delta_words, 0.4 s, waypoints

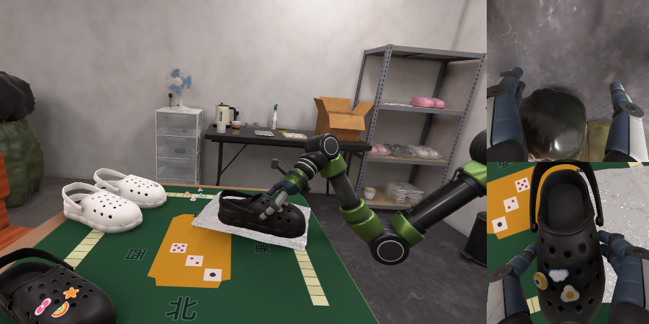R 94 342 685, -57 81 13, 22 0 98, 86, tips 0 -51 145, 12 50 147, -12 54 147. L 207 820 171, -20 98 -1, 98 20 3, 126, tips 0 75 145, 12 -74 147, -12 -74 147. Camera 1192, 2 29 96, 100 -8 0

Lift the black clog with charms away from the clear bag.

R left 9 down 5 near 86 cw 3 close 15t500533495i500472497m500471498 L right 0 tipaway 0
